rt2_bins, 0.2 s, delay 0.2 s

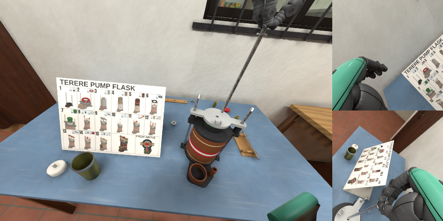R 381 -296 482, 4 2 -100, 50 87 3, 0, tips 16 40 124, 24 53 125, 6 54 125, -10 42 60, -21 40 54. L 432 371 471, 30 -21 -93, -76 54 -36, 96, tips 15 12 123, 21 -106 124, 4 -106 125, -13 -107 122, -28 -104 102. Base. Head -19 27. Camera 190 -29 471, 71 -29 -64, -31 -95 8

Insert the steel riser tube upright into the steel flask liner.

0 128 127 125 127 128 130 255 128 128 128 128 128 128 128 128 128 128 128 128 128 128 128 128 128 128 128 128 128 0 128 128 128 128 128 128 128 128 128 128 128 128 128 128 128 128 128 128 128 128
